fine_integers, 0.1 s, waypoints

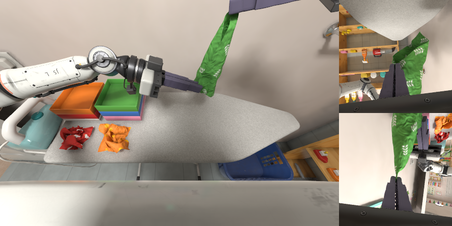R 446 -132 1282, 43 85 -31, -89 45 -1, 3. L 410 -85 1100, 0 -95 -31, 100 2 -7, 2. Base. Head 0 55. Camera 142 0 1342, 57 0 -82, 0 -100 0
44586,-13215,128241,-10242,16610,7372,283,41015,-8509,110025,14002,14988,-10858,181,0,0,0,8,9588

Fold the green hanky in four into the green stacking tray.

44520,-13422,128150,-10473,16545,7577,651,41113,-6775,110902,14747,15296,-10241,0,-14,6,0,-6,9576
